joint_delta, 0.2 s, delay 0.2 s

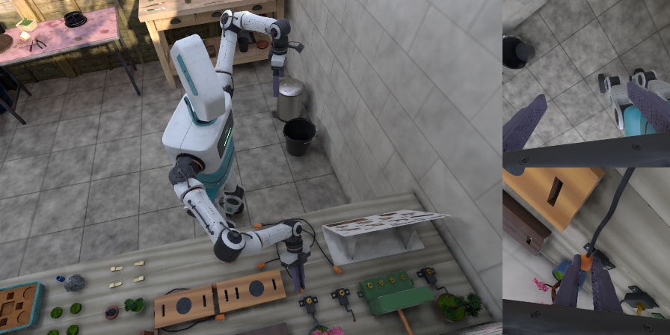R joints 92 44 -125 91 -130 81 94, 538 -449 65, 26 -66 -71, 60 69 -42, 17. L joints 1 130 33 108 -41 102 -144, 309 314 442, 0 0 -100, 0 -100 0, 128. Torso joints 395. Base. Camera 464 -700 1273, -17 54 -83, 97 23 -6

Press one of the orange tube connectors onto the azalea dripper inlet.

R520498515500527528207483 L500496498507497496502500 T503 B500500500
